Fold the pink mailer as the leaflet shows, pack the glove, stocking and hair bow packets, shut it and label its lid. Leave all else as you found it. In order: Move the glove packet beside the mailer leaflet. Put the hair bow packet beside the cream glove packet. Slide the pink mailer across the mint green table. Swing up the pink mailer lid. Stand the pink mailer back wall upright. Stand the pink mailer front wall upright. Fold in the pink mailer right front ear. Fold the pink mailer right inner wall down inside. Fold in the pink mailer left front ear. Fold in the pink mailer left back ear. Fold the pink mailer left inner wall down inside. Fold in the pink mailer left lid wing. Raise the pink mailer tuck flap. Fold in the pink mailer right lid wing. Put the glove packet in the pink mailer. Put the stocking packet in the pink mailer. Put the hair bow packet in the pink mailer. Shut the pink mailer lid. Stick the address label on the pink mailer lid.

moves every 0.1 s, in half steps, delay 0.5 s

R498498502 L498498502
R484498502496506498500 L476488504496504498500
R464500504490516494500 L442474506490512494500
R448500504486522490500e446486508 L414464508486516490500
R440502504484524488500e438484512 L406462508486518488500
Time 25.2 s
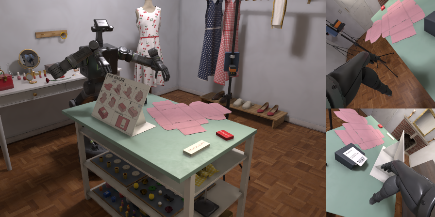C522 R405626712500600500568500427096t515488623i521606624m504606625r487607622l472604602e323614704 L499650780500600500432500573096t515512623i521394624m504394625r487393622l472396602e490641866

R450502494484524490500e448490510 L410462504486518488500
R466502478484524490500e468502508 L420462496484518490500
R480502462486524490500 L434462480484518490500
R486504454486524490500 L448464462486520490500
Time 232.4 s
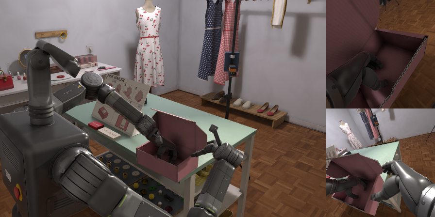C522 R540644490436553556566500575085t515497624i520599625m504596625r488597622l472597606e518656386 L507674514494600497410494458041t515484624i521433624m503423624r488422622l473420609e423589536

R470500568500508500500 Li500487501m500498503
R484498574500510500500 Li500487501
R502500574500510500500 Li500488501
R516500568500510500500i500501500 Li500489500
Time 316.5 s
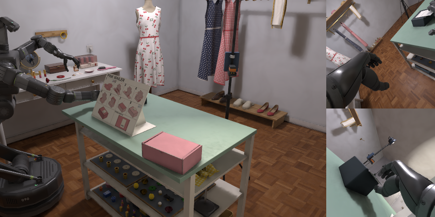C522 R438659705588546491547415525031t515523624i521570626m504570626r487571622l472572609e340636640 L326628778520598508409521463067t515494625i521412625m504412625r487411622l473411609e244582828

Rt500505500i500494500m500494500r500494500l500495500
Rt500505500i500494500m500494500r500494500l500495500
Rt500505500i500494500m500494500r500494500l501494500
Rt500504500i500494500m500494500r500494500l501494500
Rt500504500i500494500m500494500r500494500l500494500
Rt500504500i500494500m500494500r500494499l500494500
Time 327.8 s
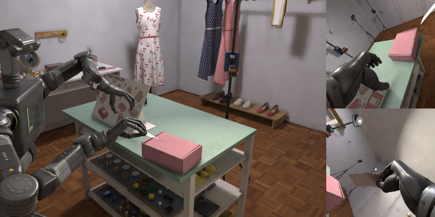C522 R485619482592535514529411535000t515539624i521551625m504549624r487547621l472549610e407622391 L455628560521598502403521493067t515494625i521412625m504412625r487411622l473411609e392582633

hold
hold
hold
hold
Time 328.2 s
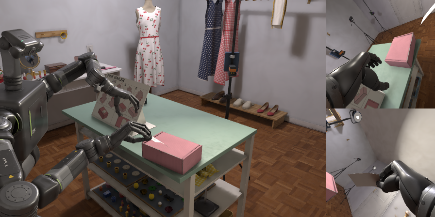C522 R489620474593535512530411534000t515539624i521551625m504549624r487547621l472549610e409622385 L461628553521598501402521495067t515494625i521412625m504412625r487411622l473411609e399582627

hold
hold
R516506536 L512498500500504504500t500501499
R536514572 L526500498502508510500
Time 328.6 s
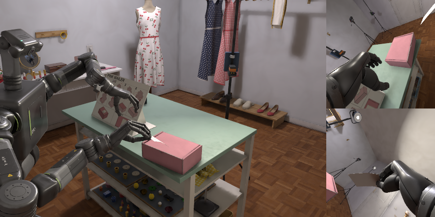C522 R489619475593535512529411534000t515539624i521551625m504549624r487547621l472549610e409622385 L460628554521598501402521494067t515494625i521412625m504412625r487411622l473411609e399582627

R546520592498502500500e574532584 L536502498502510512500t500501500
R546518590498504498500e568526586 L536502500502510512500
R544516590t500507498e560522588 L534500498500510512500
R542516588t500509497i499494498e550520590 L532498496500510512500
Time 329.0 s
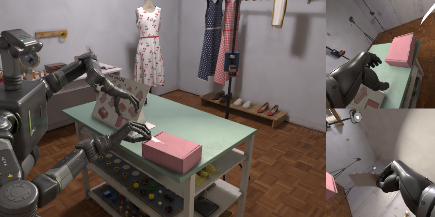C522 R489619475593535512529411534000t515539624i521551625m504549624r487547621l472549610e409622385 L460628553521598501402521495067t515494625i521412625m504412625r487411622l473411609e399582627

R542516590500502498500t500510497i499493498e544518594 L532498496502510512500
R542518588e538516594 L534500496502510512500
R544518588498502500500i500493497e534514596 L534502496502510512500
R542520584e528512594 L534500498502510512500
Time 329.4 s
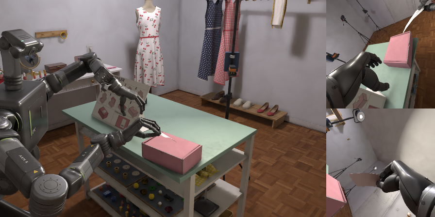C522 R499624493593535511529411535000t515539624i521551625m504549624r487547621l472549610e423628400 L468629553512599501401512502069t515495624i521412625m504412625r487411622l473411609e401582625

R532528568e516514578 L532500496502510512500
R520538544500500498500e504518554 L532500496502510512500
R506546516e494522528 L534498494502510512500
R496548496t500505498i499495498m500496498e490524506 L534498494502510512500
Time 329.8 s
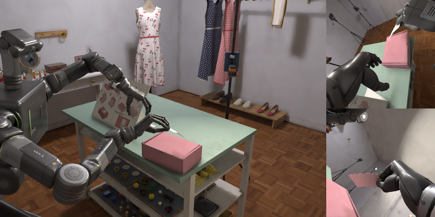C522 R508628511593534509529411535000t515539624i520551626m504550624r487547621l472549610e432632419 L474629553503600502400503509069t515495625i521412625m504412625r487411622l473411609e405581622

R490540486e490520494 L534500494500510512500
R488534482 L534502496500510512500
R486528482t500506498 L534500496502510512500
R484528482 L532500496502510512500
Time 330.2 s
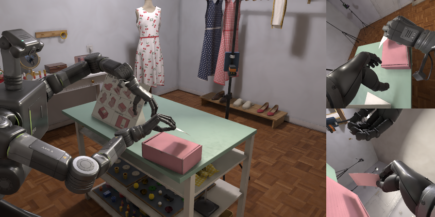C522 R514635524594534508529411535000t515540624i521551625m504550624r487547621l472549610e436635435 L481630552494600503402494516069t515495625i521412625m504412625r487411622l473411609e410581618

R486526482 L532500494502510512500
R486526484 L532500494502510510500
R492516490 L520500496502506506500
hold
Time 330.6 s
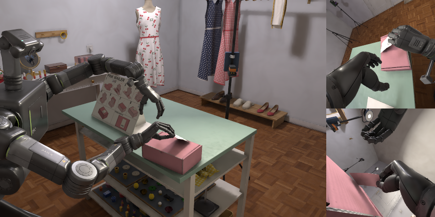C522 R513643522594534509529411535000t515539624i521551625m503549624r487547621l472549610e434639435 L488630552485599504404485523069t515495625i521412625m504412625r487411622l473411609e415582612

R498498498
L496496500
hold
hold
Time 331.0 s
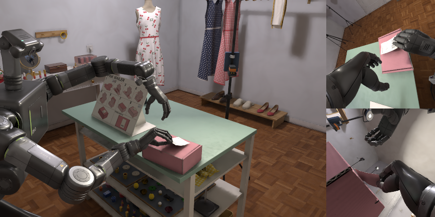C522 R510649519594534509529411535000t515539624i521551625m503549624r487547621l472549610e431642432 L495631551477597507407476530069t515495625i521412625m504412625r487411622l473411609e421583605

hold
R498498498
hold
hold
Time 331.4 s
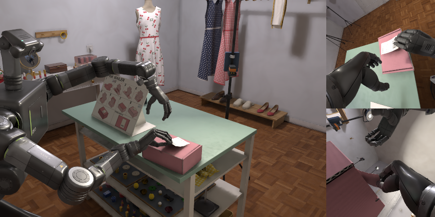C522 R510649519594534509529411535000t515539624i521551625m503549624r487547621l472549610e431643431 L495631551477597507408476530069t515495625i521412625m504412625r487411622l473411609e422583604

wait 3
R498498494500496500500 L522508478
R498498492500492500500 L548520458
R500498488500488500500 L562528442
R500498488502488500500 L560528442e542514414
R500496490500488500500 L560526444
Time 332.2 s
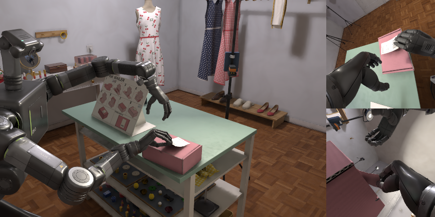C522 R510649518594534509529411535000t515539624i521551625m503549624r487547621l472549610e431643431 L495631551477597507408476530069t515495625i521412625m504412625r487411622l473411609e422583604

R498496494500488500500e502486482 L556526450
R498496496500492500500 L534530468
L510536486
L498536500
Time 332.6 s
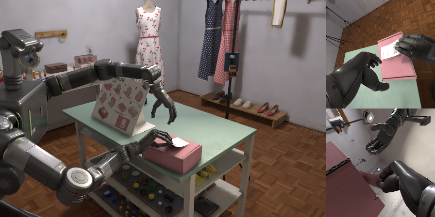C522 R510650518593534513527411537000t515539624i521551625m503549624r487547621l472549610e430642429 L503634544477597507408476530069t515495625i521412625m504412625r487411622l473411609e428586594

L496536502
Rm501497499 L496532502
L496530498
L498526500
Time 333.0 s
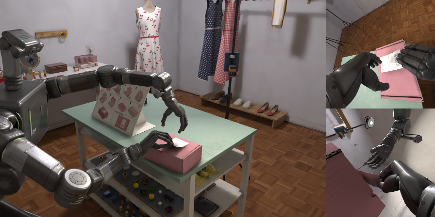C522 R510649516592534520525411538000t515539624i521551625m503549624r487547621l472549610e430640425 L514641534477597508408475530069t515495625i521412625m504412625r487411622l473411609e434590577

L498524500
L496514500
L496504500
Li500499500m500499501
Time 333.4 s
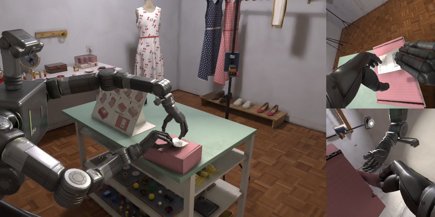C522 R510649516592534520525411538000t515539624i521551625m504549624r487547621l472549610e430640425 L514648534477597507408476530069t515495625i521412625m504412625r487411622l473411609e435594578

hold
Lm500498501
hold
hold
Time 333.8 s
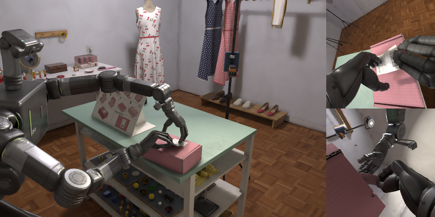C522 R510649516592534520525411538000t515539624i521551625m504550625r487547621l472549610e430640425 L514653534478597507407476530068t515495625i521412625m504412625r487411622l473411609e435596578

R498496502 Lm501497501
hold
hold
hold
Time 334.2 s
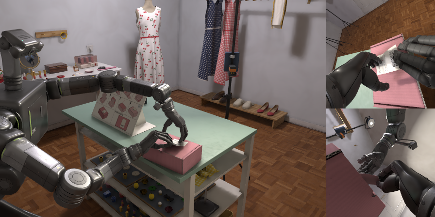C522 R510649516592534520525411538000t515538624i520550625m504550625r487547621l472549610e430640425 L514653534478597507407477530068t515495625i521412625m504413625r487411622l473411609e435596578

Rt500503499i500498499m500498499 Li500498501m500496501
Rt501500500i500501500m500499500 L496504500
Rt500499500m500501500r500501500l500501500 Li500498500
Rt500499500i500502500m500502500r500502500l500502500 Lm500496500
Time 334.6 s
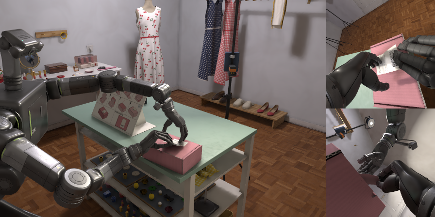C522 R510649516592534520525411538000t515538624i520550625m504550625r487547621l472549610e431640425 L514653534478597507407477530068t515495625i521412625m504413625r487411622l473411609e435596578

Rt500498500i500503500m500503500r500503500l500503500
Rt500497500i500503500m500504500r500504500l500504500
Rt500492500i500508500m500510500r500510500l500509500
Rt501492500i500508500r500512500l500512500 Lm500495500
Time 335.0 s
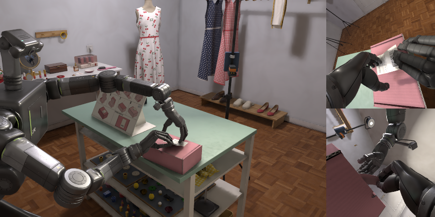C522 R510649516592534520525411538000t515538624i521551625m504550625r487547621l472549610e431640425 L514653534478597507407477530068t515495625i521412626m504412626r487411622l473411609e435596578

Rt501493500l500509500
Rt501496500l500506500 Li500498499
Ri500501501
L496506500
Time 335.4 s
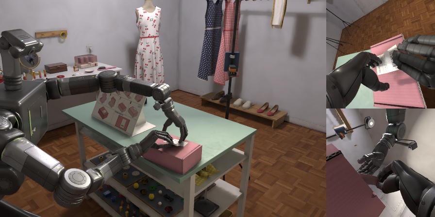C522 R510649517592534520525411538003t515535624i521554625m504553625r487550621l472552610e431640425 L514653534478597507407477530068t515495625i521412626m504412625r487411622l473411609e435596578

hold
Rt500501500 L496506500
Rt500502500
L496508500i500499501m499496502
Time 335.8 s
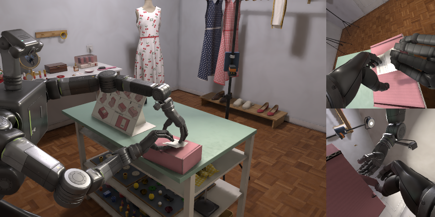C522 R510649517592534520525411538019t515527624i521561625m504561625r487561621l472563610e431640425 L514653534478597507407477530069t515495625i521412625m504411625r487411622l473411609e435596578

Rt500502500
Rt501502500 L496508500
hold
Rt500502500 Lm500495501
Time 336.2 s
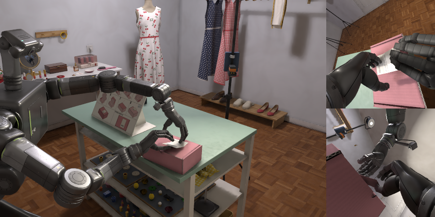C522 R510649516592534520525411538020t515526624i521562626m504562625r487562621l472564610e431640425 L514653534478597507407477530069t515495625i521411625m504411625r487411622l473411609e435596578

hold
hold
R498498498
R496498496
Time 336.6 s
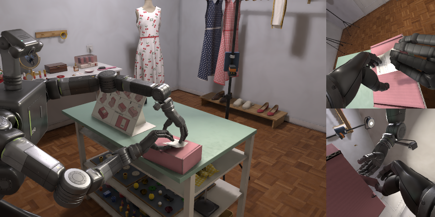C522 R510649516592534520525411538018t515528624i521562626m504562625r487562621l472564610e431640425 L514653534479597507407478530069t515495625i521411626m504412625r487411622l473411609e435596578

R496496494 Lm500494501
R494496492 Li501498499
R494496492
R494496490
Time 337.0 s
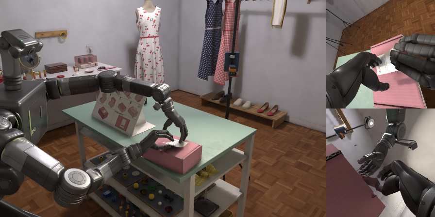C522 R510649516592534520525411538017t515530624i521562626m504562625r487562621l472564610e431640425 L514653534479597507407478530068t515495625i521412626m504412625r487411622l473411609e435596578

R494496490 Lm500493501
R494494490t497501500 Li499501501
Rt496501500
Rt495501500
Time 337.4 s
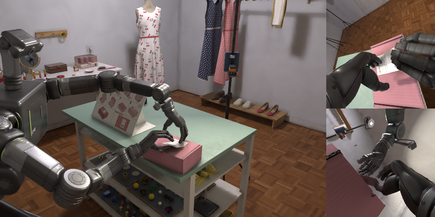C522 R510649516592534520525411538017t516529625i521562626m504562625r487562621l472564610e430640424 L514653534479597507407478530068t515495625i521412626m504412625r487411622l473411609e435596578

R498498498 Li500501500
Rt500501500
Rt502502500
Lm499494501
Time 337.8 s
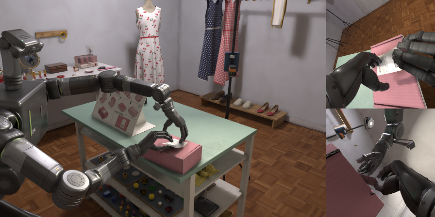C522 R509649515592534520525411538017t518530625i521562626m504562625r487562621l472564610e430640423 L514653534479597507407478530069t515495625i522410625m504412625r487411622l473411609e435596578

hold
R500500502
hold
hold
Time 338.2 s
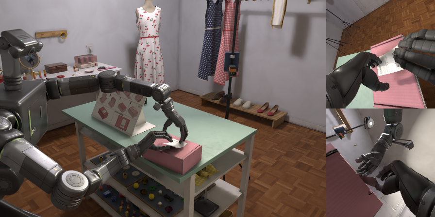C522 R508649514592534520525411538016t513531625i521562626m504562625r487562621l472564610e429640422 L514653534479597507407478530069t515495625i521411626m504411625r487411622l473411609e435596578

hold
R490496496500506500500t500495500i500505500m500505501r500505500l500505500
R480494490500514500500t500491500i500508500m500508501r500509500l500508500
R474494486500518500500m500507500
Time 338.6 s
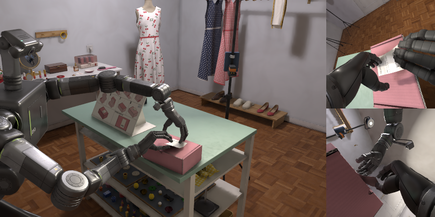C522 R509649514592534520525411538014t515532625i521562626m504562625r487562621l472564610e429640422 L514653534479597507407478530069t515495625i521411626m504411625r487411622l473411609e435596578

R476494484500518500500
R484492484 L492508498
R492490484e500492488 L488508492
R498490482 L486510488
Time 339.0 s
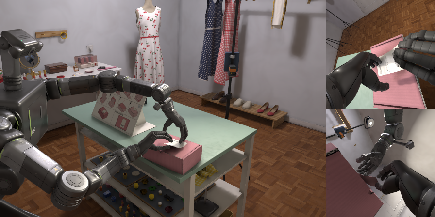C522 R508649514592534519525411538016t515531625i521563626m504563625r487563621l472566610e429640422 L514653534479597507407478530069t515495625i521412626m504411625r487411622l473411609e435596578

R498490480 L484510486m501496501
R496490480 L482510484m502497501
R496490480 L482510484
R498490480 L482510484m503499501
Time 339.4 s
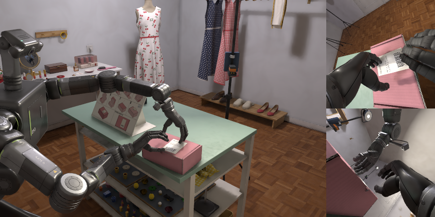C522 R504648510594534509529411535031t515524625i521570626m504570625r487571621l472572610e428642422 L514653534479597507407478530069t515495625i521412626m503411625r487411622l473411609e435596578

R498490482 L482510486
R498490482 L482510486m503500501
R496488482 L482510486e502500494
R498488480 L482510484i501500500m501500501e502498492
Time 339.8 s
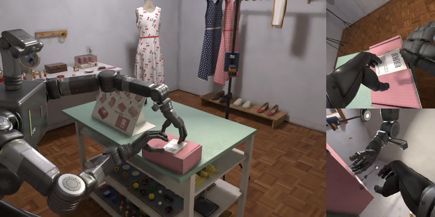C522 R503646507594534509529411535031t515524625i521570626m504570625r487571621l472572610e427641418 L513653532479598507407478529070t515495625i521412626m502409625r487411622l473411609e435596579

R498490480 L482510484m500501501e502500492
R500490482 L482510482i502500500m500501500e502502492
R500488482 L482512484
R502488482 L482512484i502500500m500501500
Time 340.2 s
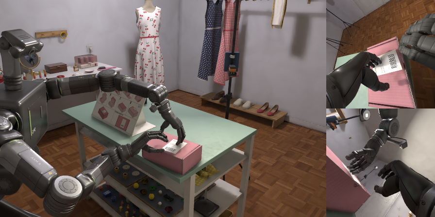C522 R503645503594534509529411535031t515524625i521570626m504570625r487571621l472572610e426639415 L511653529479598507407478529070t515495625i520411625m504409625r487411622l473411609e434595579

R502488484 L484508486
R502488484 L484508486
R502486484 L482508486
R504486484 L482508486
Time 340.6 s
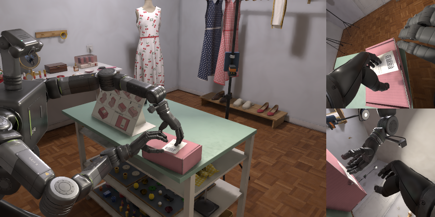C522 R503643499594534509529411535031t515524625i521570626m504570625r487571621l472572610e425638411 L509653527479598507407478529070t515495625i520411625m505410626r487411622l473411609e434594579

R504486482e500486488 L484508486m501498501
R504488482e500486488 L484508486
R502488484 L484508484500502504500
R502488484 L484508486
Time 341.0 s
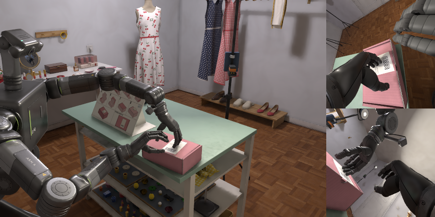C522 R504641495594534509529411535031t515524625i521570626m504570625r487571621l472572610e424636408 L507653524479597507407478529069t515495625i522411625m504412625r487411622l473411609e434594579

R502486484 L482508484
R502488484 L482508486i500500501m501497501
R502486484 L482508486
R504486484 L484508486
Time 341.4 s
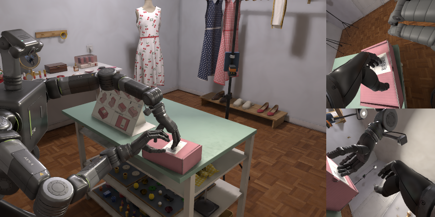C522 R505638492594534509529411535031t515524625i521570626m504570625r487571621l472572610e423634405 L504653521479597507407478529069t515495625i522411625m504412625r487411622l473411609e434593579

R504488484 L484508486i500501500
L488508490
hold
R498498502 L492508498
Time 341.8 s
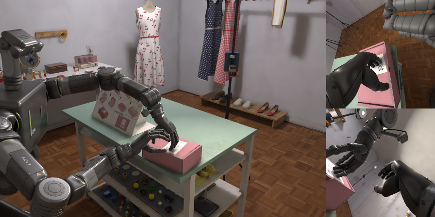C522 R505636488594534509529411535031t515524625i521570626m504570625r487571621l472572610e422632402 L502653519479597507407478530069t515495625i522411625m504412625r487411622l473411609e434593579

hold
hold
Rt500496500i500504500m500505500r500504500l501504500 L492478506500500504500t500506500i500492500m500491501r500493500l500493497
R498498500t500490500i500510500m500510500r500510500l501510500 L488450516500498502500t500512500i500485499m501483500r500488500l500491496e492470514
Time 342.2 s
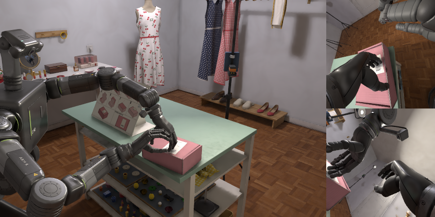C522 R506634485594534509529411535031t515524625i521570626m504570625r487571621l472572610e421631400 L501653516479597507407478530069t515495625i521412626m504411625r487411622l473411609e435593578

Rt500485500i500515500m500515500r500514500l500515500 L482436542498492494500t500516499i500484498m500481499r500484500l499487494e480458548
Rt500483500i500517500m500516500r500516500l500513499 L474444568498486488500m500490499e468460576
Rt500483500i500517500m500517500r500517500l500511497 L470452584496482484500m499498499e462470588
Rt500483500i500517500m500517500r500517500l500513494 L472456584496482484500l499495497e456476586
Rt500484498i500513499m500516500r500516500l500512495 L472460580496482484500m500502500e454478578
